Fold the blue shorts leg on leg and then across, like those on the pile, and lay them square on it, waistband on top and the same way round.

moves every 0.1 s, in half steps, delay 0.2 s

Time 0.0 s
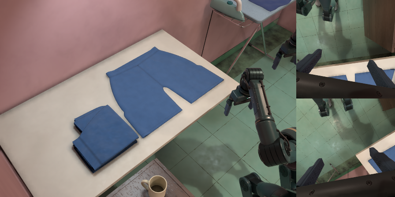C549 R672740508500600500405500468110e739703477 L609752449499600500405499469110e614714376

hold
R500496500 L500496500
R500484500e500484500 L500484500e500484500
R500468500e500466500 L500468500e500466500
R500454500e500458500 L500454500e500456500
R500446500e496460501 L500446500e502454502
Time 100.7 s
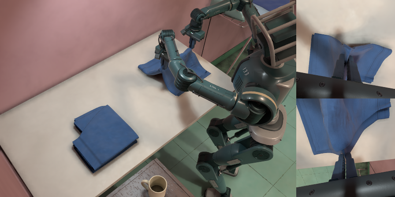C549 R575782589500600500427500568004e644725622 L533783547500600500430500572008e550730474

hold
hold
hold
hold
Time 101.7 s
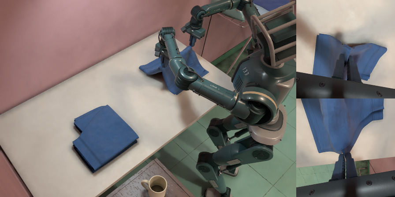C549 R575778589500600499427500568004e644724622 L533779547500600500430500572008e550729474

R502468500 L500466500
R500466500 L500464500
R500466500 L500464500
R502468500 L500466500
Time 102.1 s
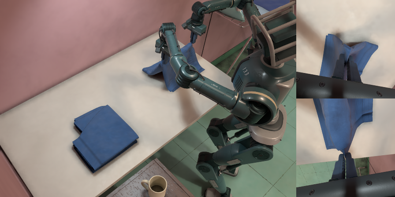C549 R576771589500600499427500568004e644722621 L533772547500600500430500571008e551726475

R500466500e501480494 L500466498e507478505
R500466500502500502500 L500466498502500502500e506476497
R500466500 L500464498503498504500
R500466498505498503500 L500466498503498504500
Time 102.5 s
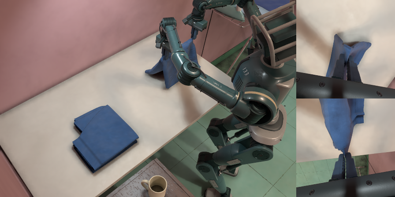C549 R576764589500600500427500568004e644719620 L533765547500600500430500571008e553722476

R500466498505498503500 L502466498503498504500
R498466498503498504500 L501466496505498503500
R498466500503498506500 L501466496505498503500
R498466500505498505500 L501466496505498503500
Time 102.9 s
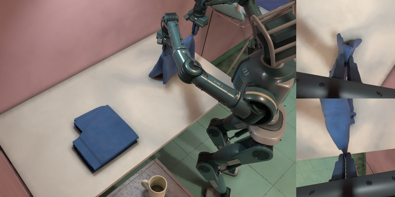C549 R575757589497600503426496567004e644716619 L533757546497600503429496570008e553718474

R498466498505498503500 L503466493505496505500
R496466499505494505500 L503468491505494507500
R496468499506490509500 L503468491505492507500
R492470499506490509500 L504470491508490509500
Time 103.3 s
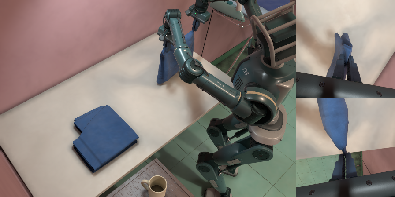C549 R575749588494600506425492566004e644714618 L534750545493600506427491568008e553715472

R490472500508490509500 L506470487508488509500e499476472
R486472501508488511500 L505472485508488509500e501474471
R486474502508488511500 L507474484508488509500
R486478502506490509500 L507478484506490509500
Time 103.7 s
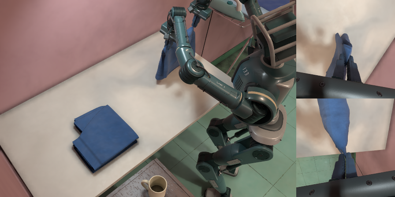C549 R573743588486599510421483559004e644711617 L535744543486598511423483562008e553711466

R488482500505492507500 L505482485505492507500
R490486500505494505500 L504486489505494503500
R494490501503496504500 L503490493503494504500
R496496503
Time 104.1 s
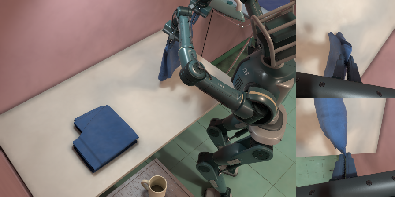C549 R570739589479597513418475552004e644710617 L536739539480597514420475555008e553707461

hold
hold
hold
hold
